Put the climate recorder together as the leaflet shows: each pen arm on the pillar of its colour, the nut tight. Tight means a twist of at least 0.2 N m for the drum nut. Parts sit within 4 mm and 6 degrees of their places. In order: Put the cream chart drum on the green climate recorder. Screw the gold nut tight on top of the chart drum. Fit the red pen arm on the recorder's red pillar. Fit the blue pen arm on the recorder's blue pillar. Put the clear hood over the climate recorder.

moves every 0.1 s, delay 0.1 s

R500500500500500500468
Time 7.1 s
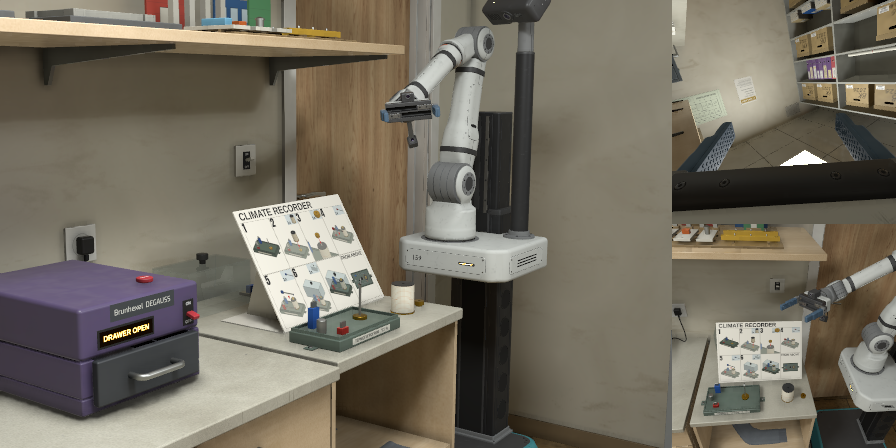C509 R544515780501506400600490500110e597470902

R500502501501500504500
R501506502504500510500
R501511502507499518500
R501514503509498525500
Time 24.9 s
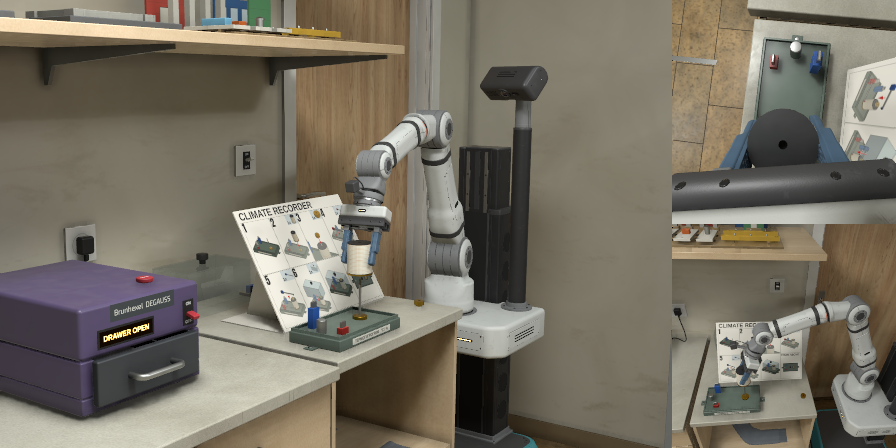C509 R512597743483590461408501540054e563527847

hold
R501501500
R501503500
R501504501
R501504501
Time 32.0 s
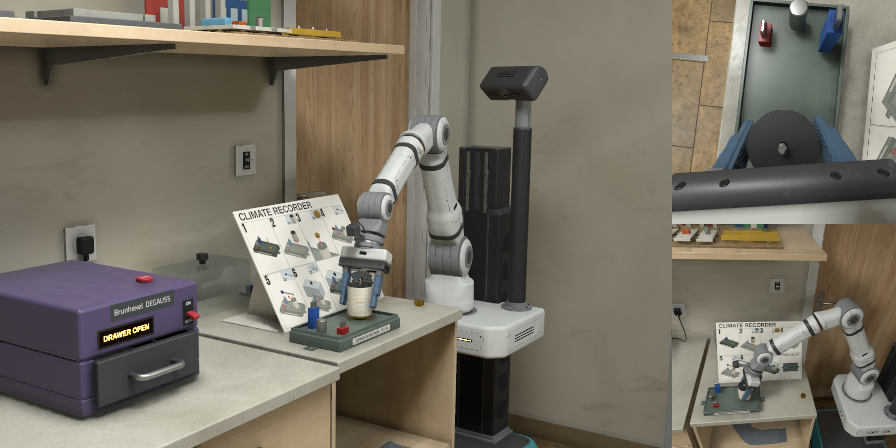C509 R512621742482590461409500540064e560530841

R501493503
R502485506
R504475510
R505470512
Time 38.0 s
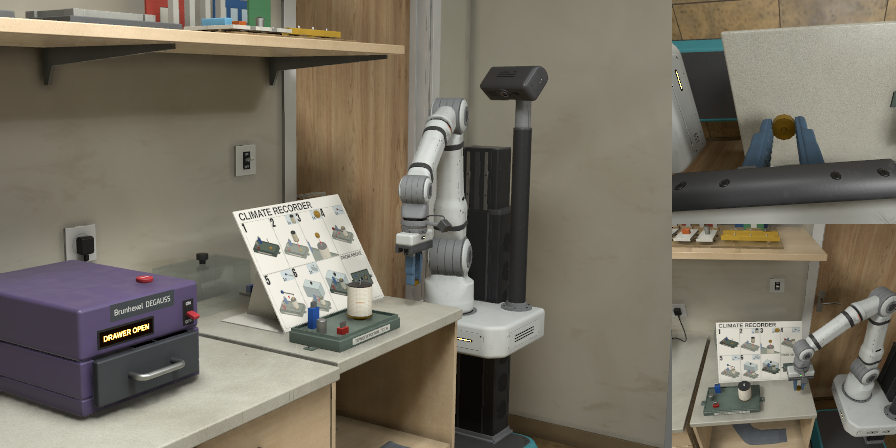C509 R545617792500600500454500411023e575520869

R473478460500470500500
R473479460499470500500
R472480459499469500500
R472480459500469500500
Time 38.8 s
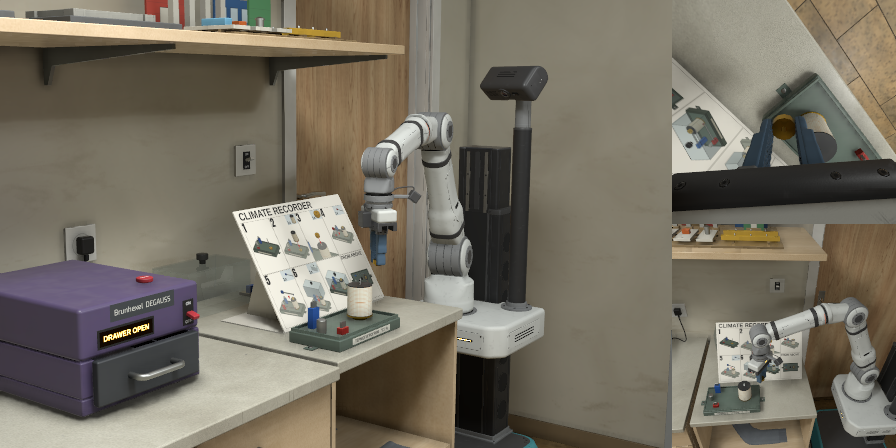C509 R522599759499600500539501408023e562530842

R480490470499477501500
R488500482500485501500
R494510492500493500500
R498509497
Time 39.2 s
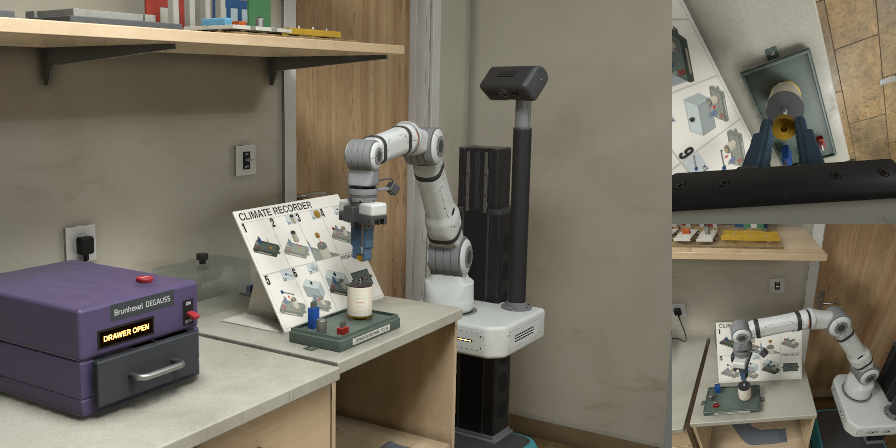C509 R514596746499600500567501426023e555538830

hold
hold
hold
hold
R500502501
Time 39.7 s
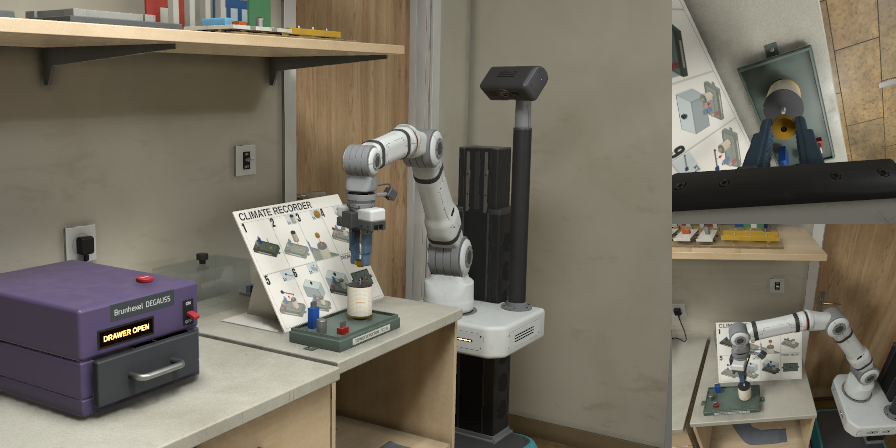C509 R513598745499600500568501427023e555539829

R500504501
R500505501
R500505500
R500505500
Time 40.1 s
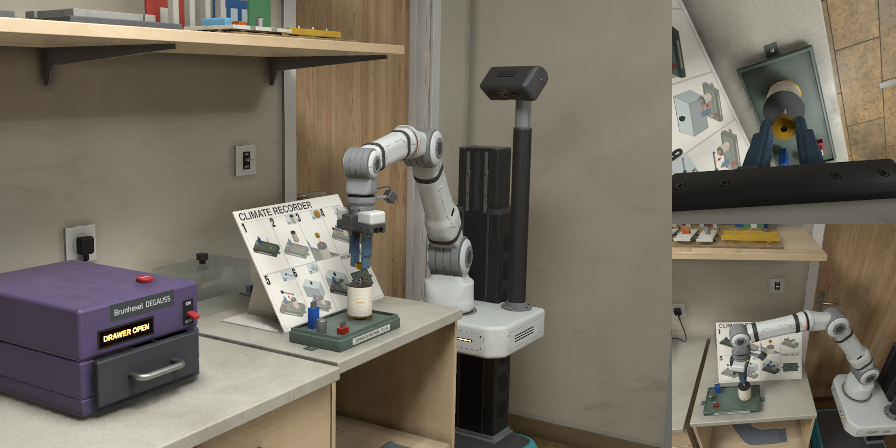C509 R513600746499600500568501427023e555539829

R500505501
R500505501499500500500
R500505501
R500505501
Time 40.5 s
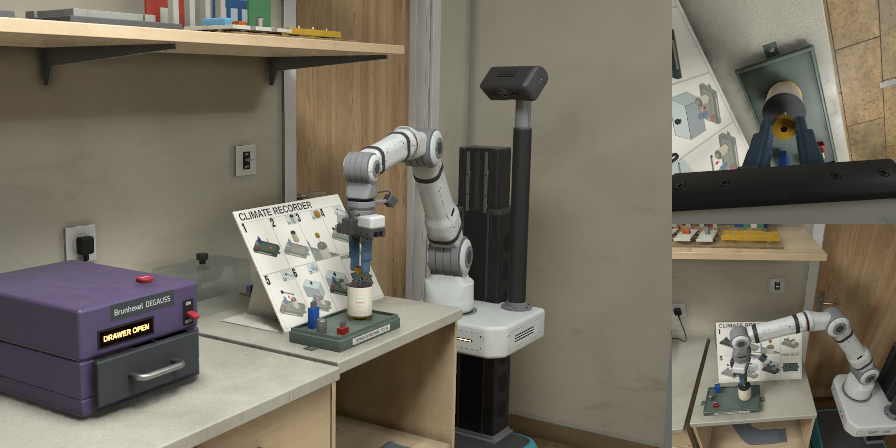C509 R513603746499600499568500427023e555538830

R500505500
R500505500
R500505500
R500505500
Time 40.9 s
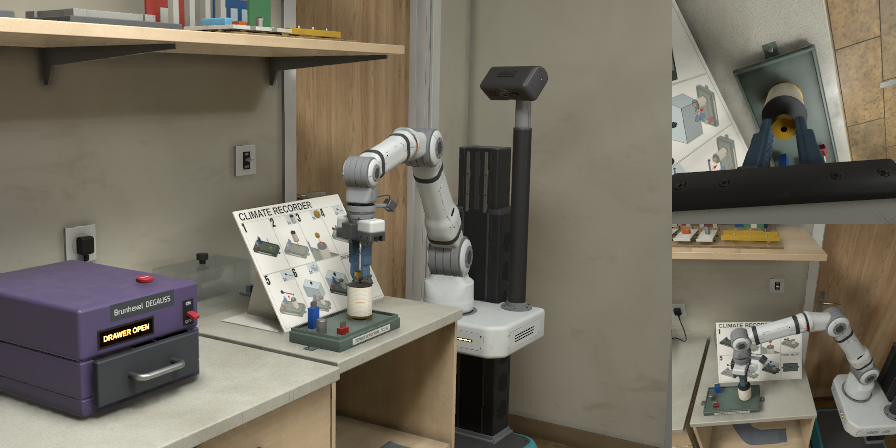C509 R513605746499600499568500427023e555538830

R500505500
R500506501
R500505501
hold
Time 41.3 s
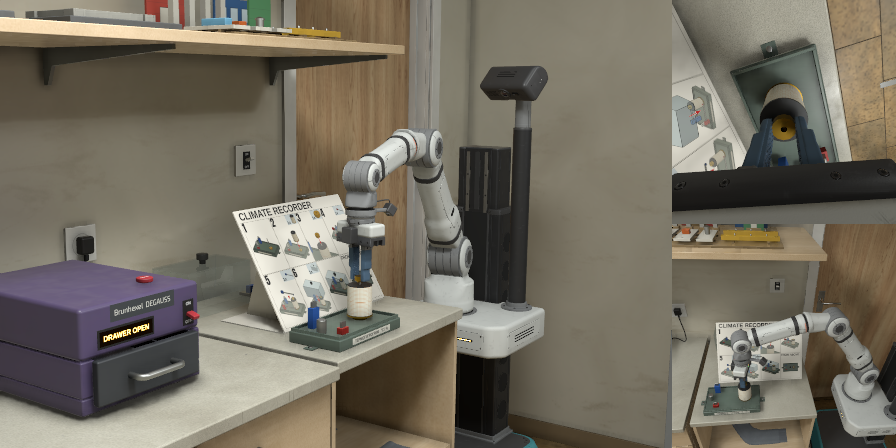C509 R513607746499600498568500427023e554539829

hold
R500501501501511500500
R500501502501529500500
R500501502500542500500
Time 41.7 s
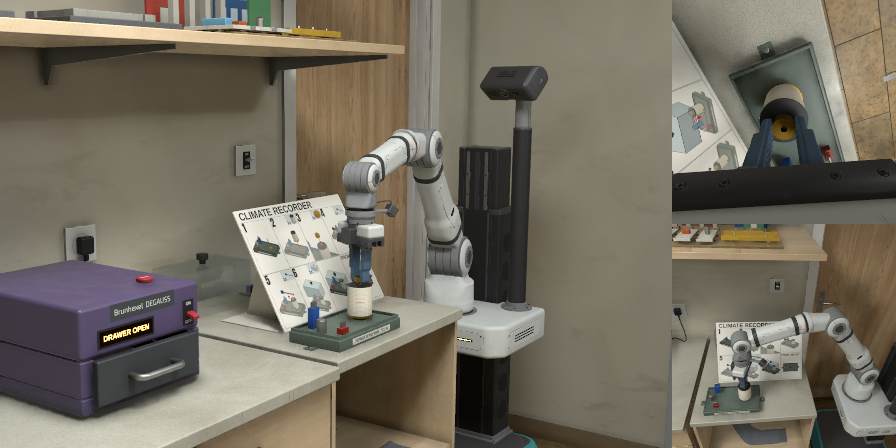C509 R513607746499600499559500419023e554539829

R500501502500547500500
R500501502500548500500
R500501502500547500500
R500500502500547500500
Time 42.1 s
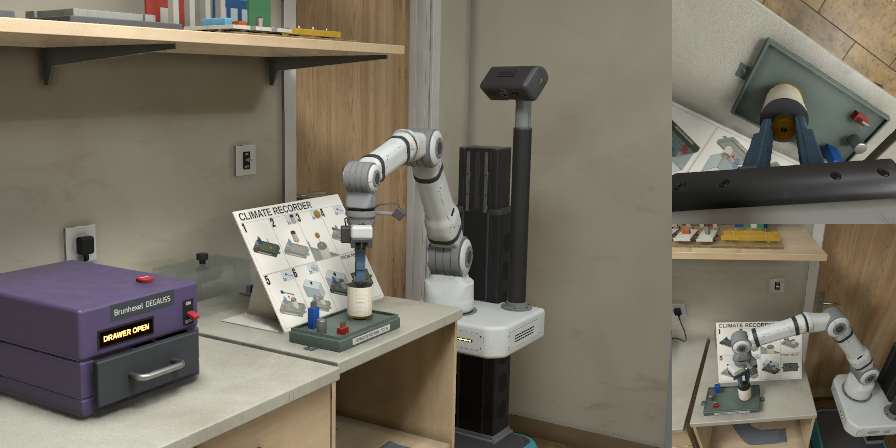C509 R513607746498600499494499400023e555538830

R500501502500548500500
R500501502500548500500
R500501503500547500500
R500501503500547500500
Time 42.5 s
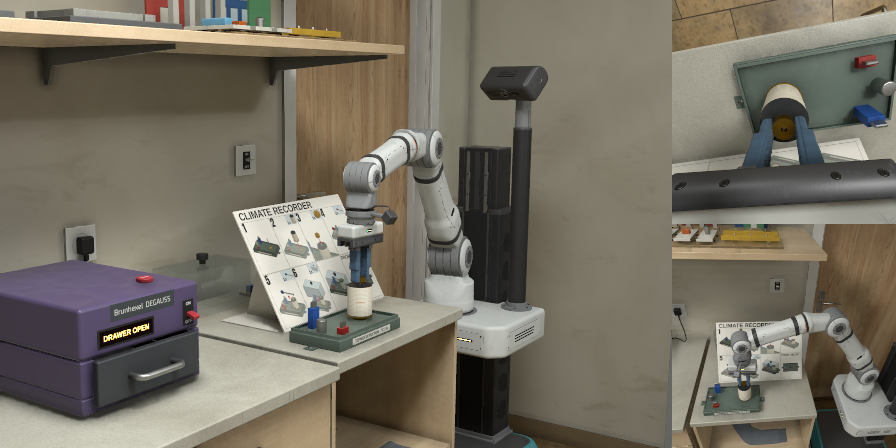C509 R513607746499600499430498428023e555539829

R500501503500548500500
R500501503500548500500
R500501503500547500500
R500501503500547500500
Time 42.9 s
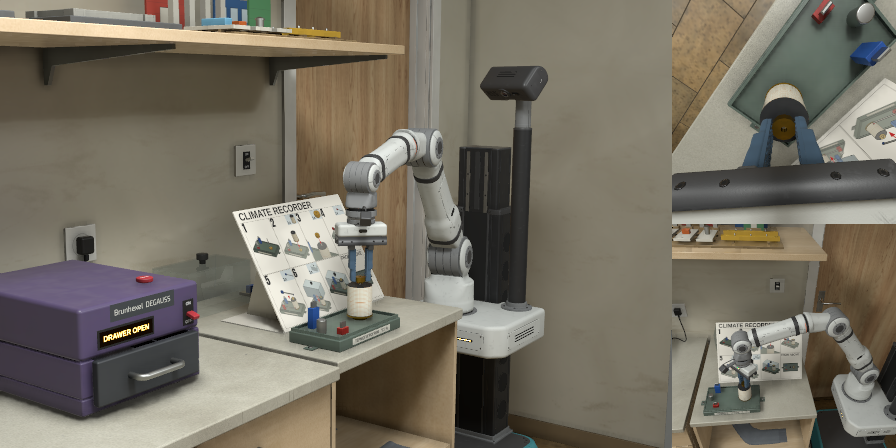C509 R513607746499600499400498491023e555538830

R501501503500548500500
R501501503500548500500
R501502503500547499500
R501501503500547499500
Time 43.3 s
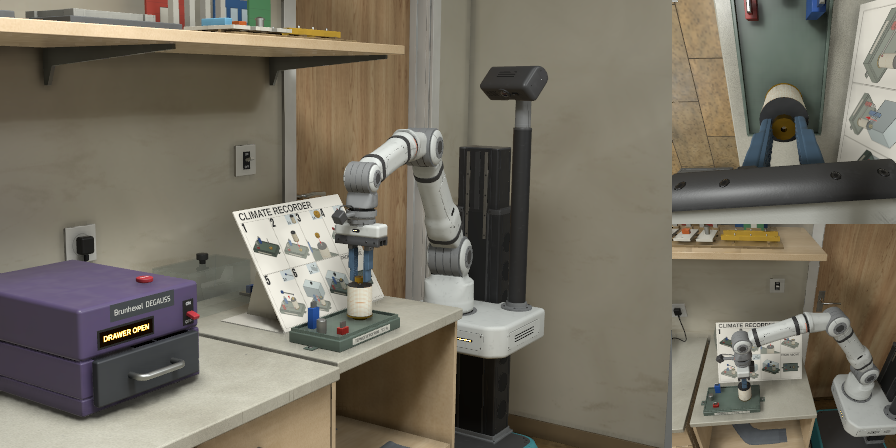C509 R513607746498600498419500558023e555538830

R501501503501548499500
R501501502501548499500
R501502502500547499500
R501501502500547500500
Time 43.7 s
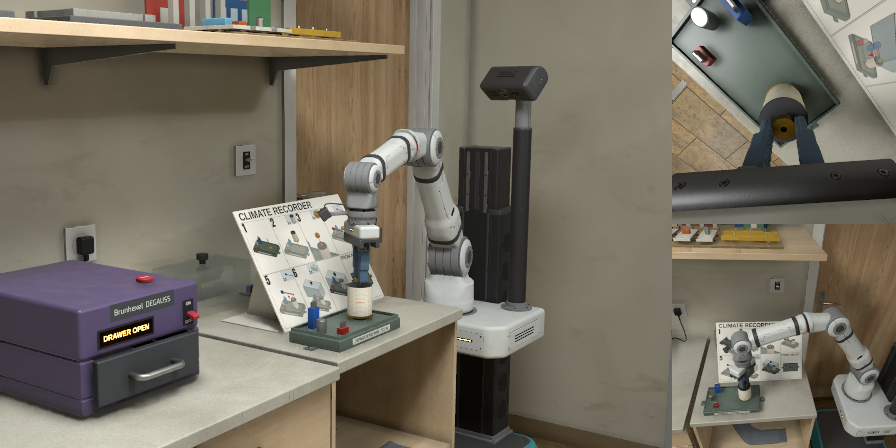C509 R514607746498600499476501597023e555538830

R501501502500548500500
R501501502500548499500
R501502502500543499500
R501501502500531500500
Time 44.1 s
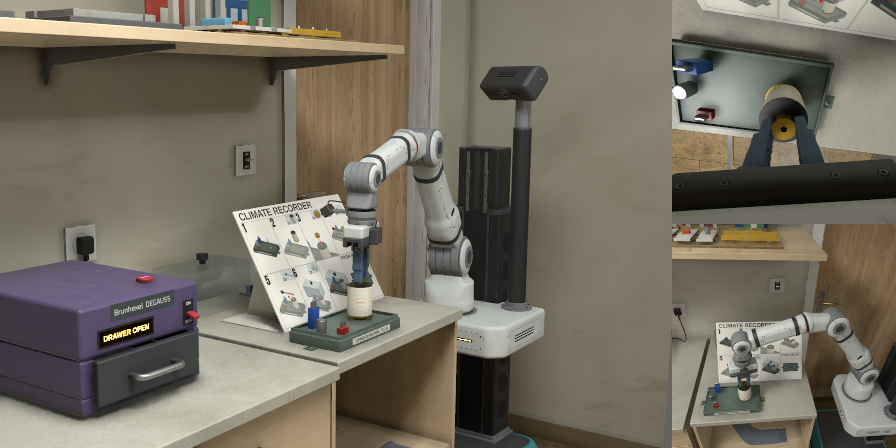C509 R514608746498600499551502586023e555538830

R501501502500521500500
R501501502500517500500
R501501502500516500500
R501502502500516500500
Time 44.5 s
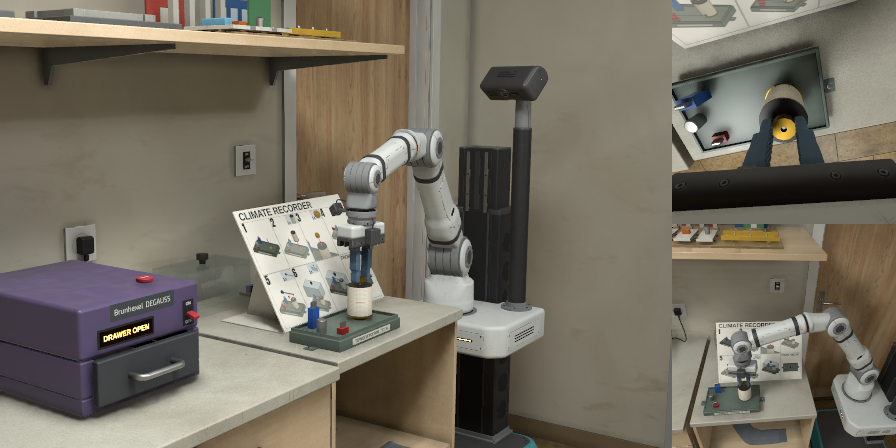C509 R514608745498600499573502569023e555538830

R501501502500516500500
R501501502501519499500
R501501502500531499500
R501501502500542500500
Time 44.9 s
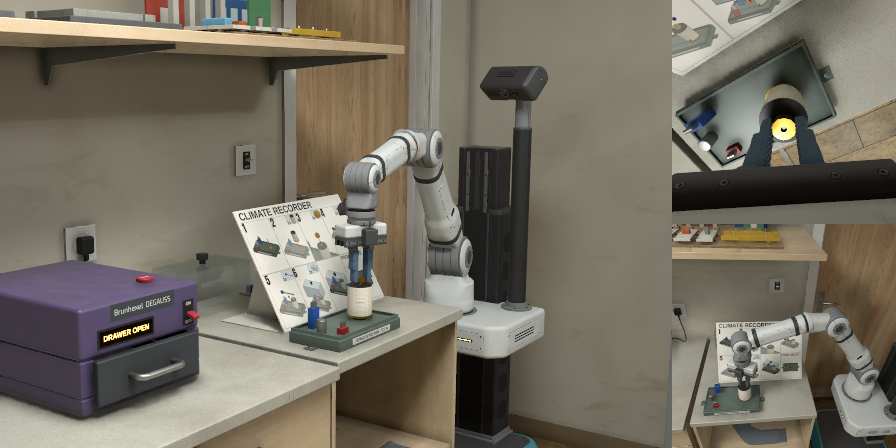C509 R513608745499600499588502548023e555539829

R501501502500547500500
R500502501500547499510
R501501501500535499500
R501501501500516500500
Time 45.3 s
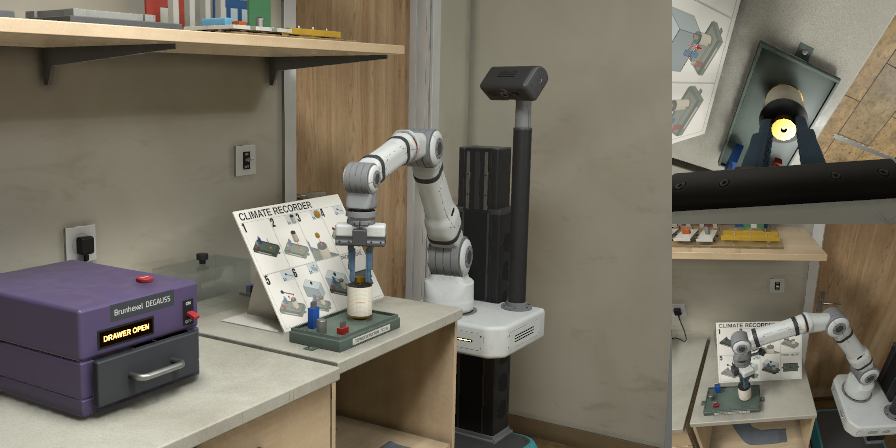C509 R513608746499600499598501479033e554539829

hold
R500499500
R500498500501488500500
R500498501501470500500
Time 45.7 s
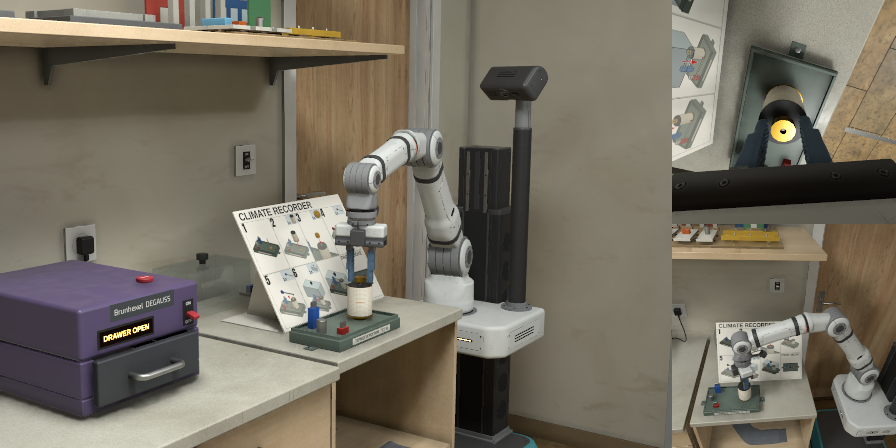C509 R514608746499600499598501478033e555538829

R500499501500458500500
R500500500500454500500
R501500500500454500500
R501500500500454500500
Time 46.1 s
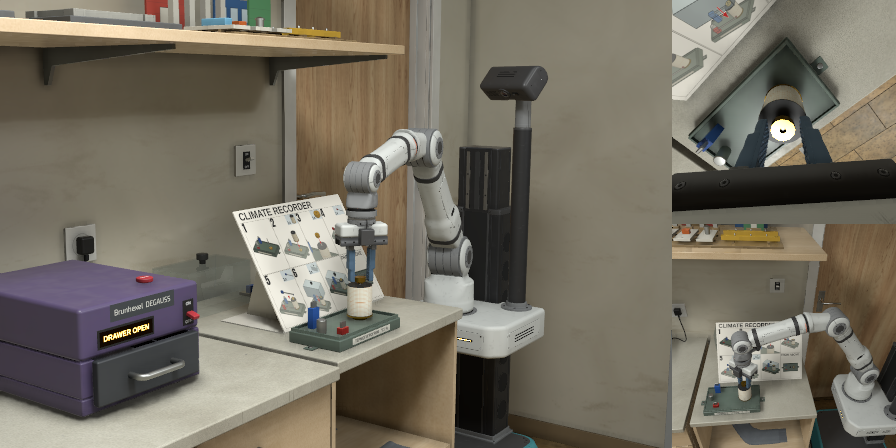C509 R514608746499600499592502540033e555538829

R500499501500454500500
R500500501501454500500
R500500501501454500500
R500500501500454500500
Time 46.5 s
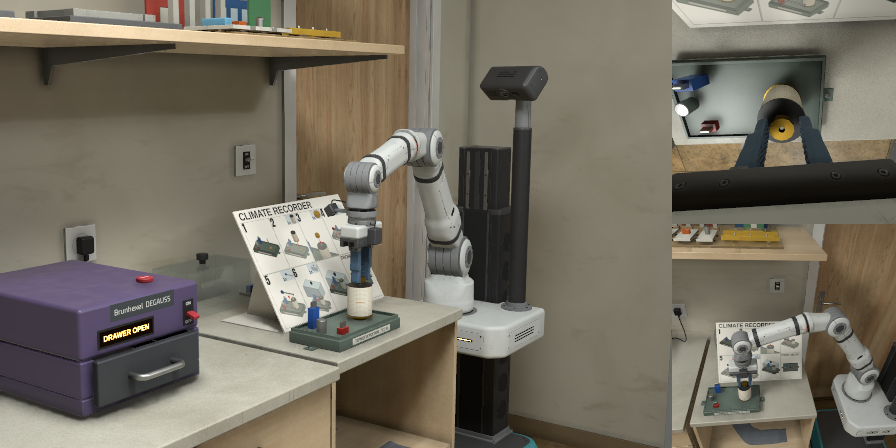C509 R514608746499600499537501593033e555538830

R500500501500454500500
R500500501501454500500
R500500500501454500500
R500499500500454500500
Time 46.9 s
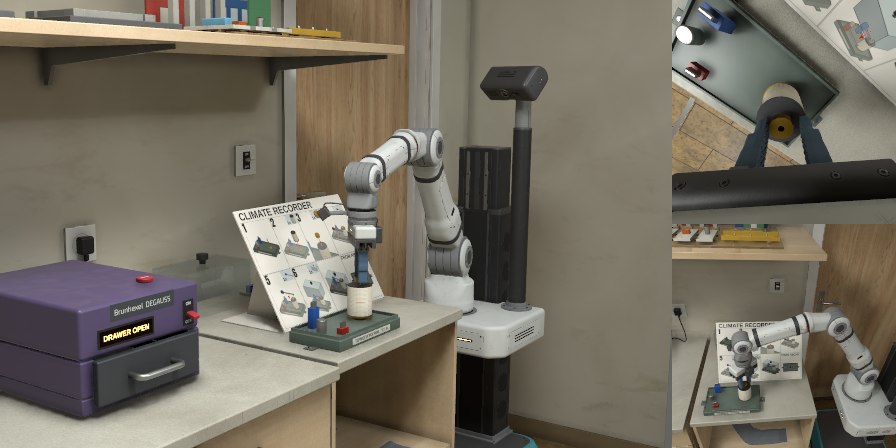C509 R514608746499600499477500597033e555538830

R500499501500454500500
R499500501500454500500
R499500500501454500500
R499500500501454500500
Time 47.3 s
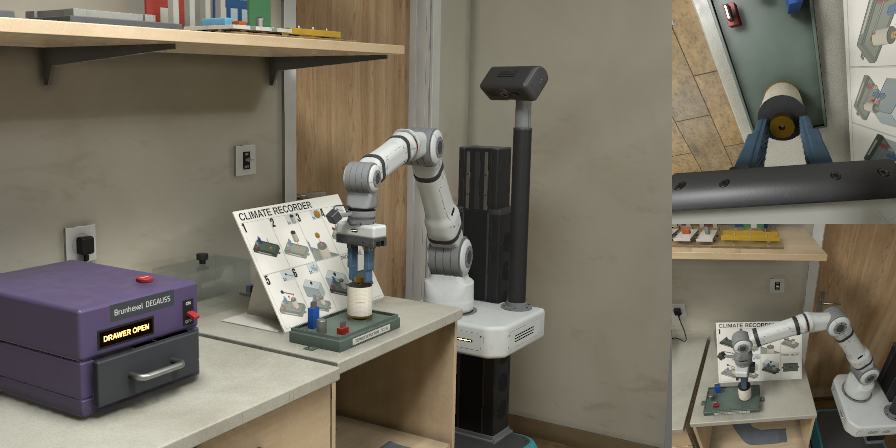C509 R513608747499600499420500560033e555538830

R500500500500454500500
R500500501500454500500
R500499500500454500500
R499499499500454500500
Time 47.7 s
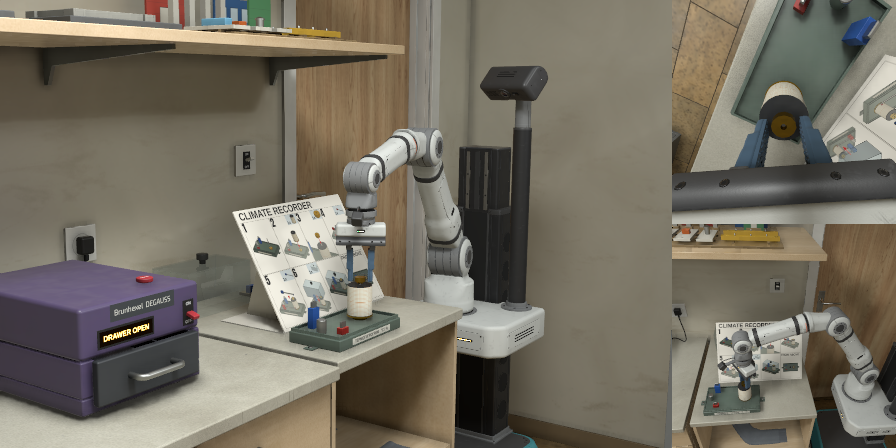C509 R513608747499600499400499494033e555538830

R499500500501454500500
R500500500501454500500
R500500500500454500500
R500500500500454500500
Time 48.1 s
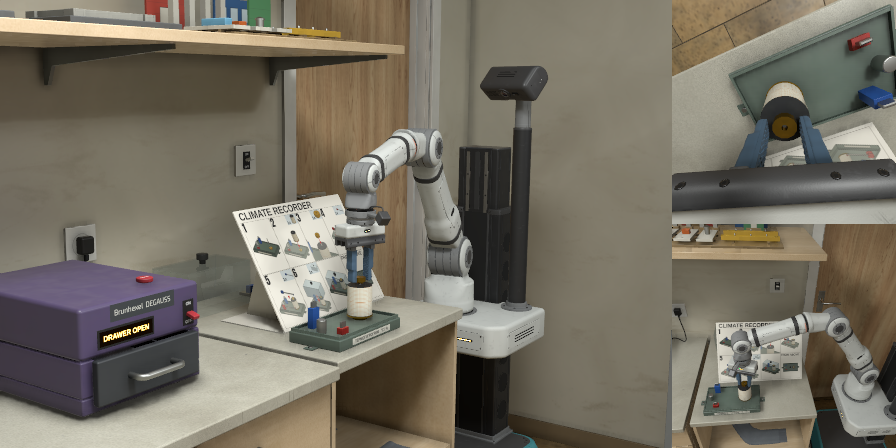C509 R513608746499600499427499431033e554538830

R500500500500454500500
R500500499500454500500
R500499499500454500500
R500499499500454500500
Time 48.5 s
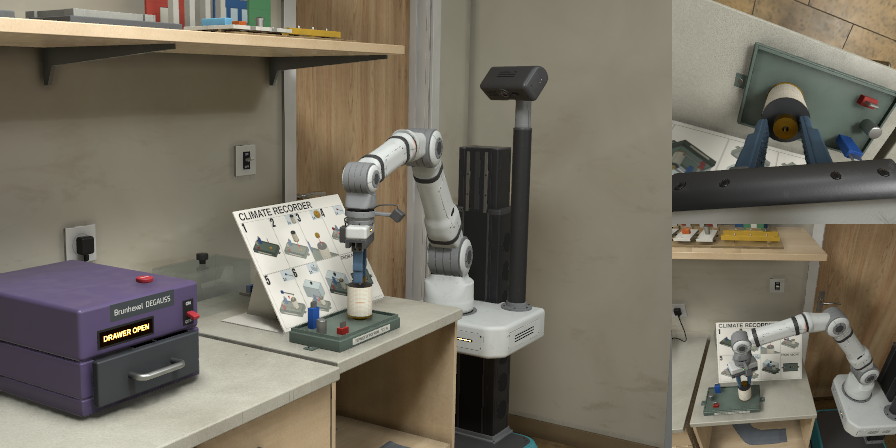C509 R513608746499600499489499401033e554538830

R501500500500454500500
R501500500500454500500
R501500500500454500500
R500500500500458500467
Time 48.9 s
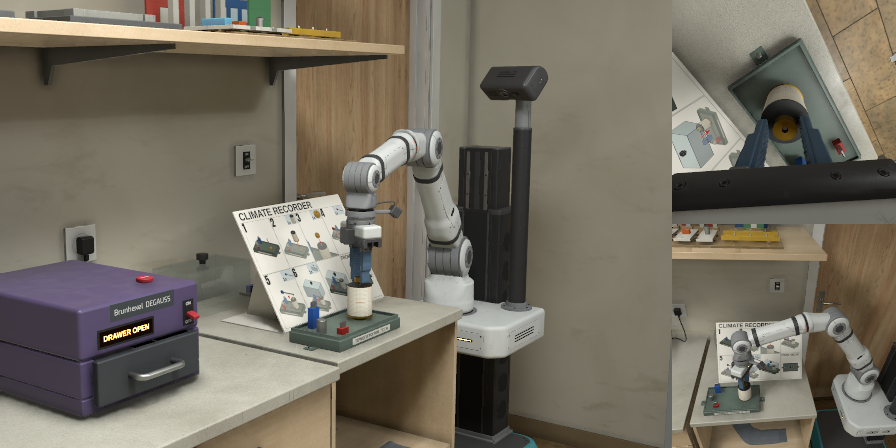C509 R513607746499600499555500417033e554539829

R500500500500474500500
R500501501500491500500
hold
hold
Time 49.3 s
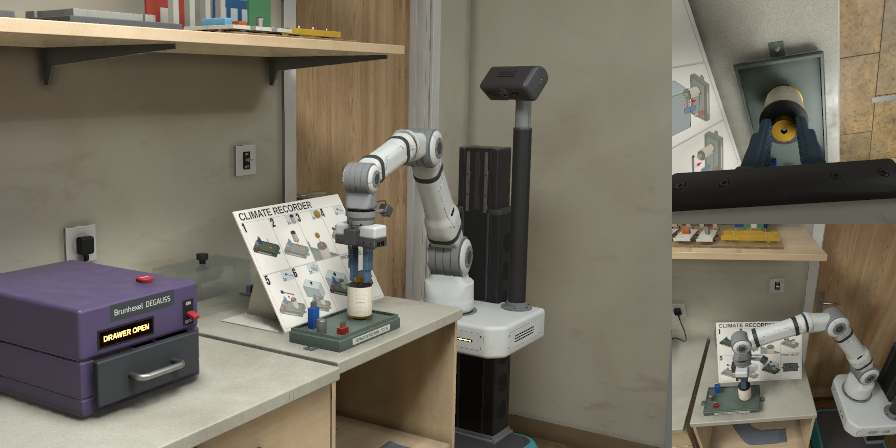C509 R513608746499600499579500438024e554538830

hold
hold
R500500501500522500500
R500500501500544500500
R499500501500551500500
